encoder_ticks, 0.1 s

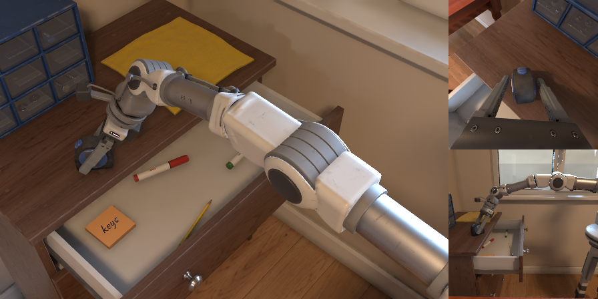R joints 2 78 -8 29 -141 -50 -59, 825 41 175, 46 35 -82, 61 -79 0, 62. Torso joints 236. Camera 157 380 948, 46 -50 -74, -74 -67 0
2068,2937,1955,2377,449,1476,1379,62,236

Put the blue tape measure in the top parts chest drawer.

2068,2937,1955,2377,449,1476,1379,22,236
